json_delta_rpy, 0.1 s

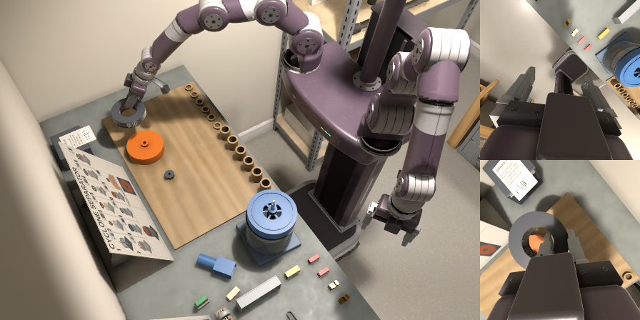R 573 -489 163, 41 -25 -88, -52 -85 0, 31. L 234 410 321, 0 1 -100, 53 -85 -1, 94. Base. Camera 805 601 1313, -31 -47 -82, -85 53 1

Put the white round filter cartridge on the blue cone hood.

{"right": {"position": {"x": -3.7, "y": 22.8, "z": 5.5}, "rotation": {"roll": -0.4, "pitch": 0.1, "yaw": 1.6}, "grip": 0.00}}
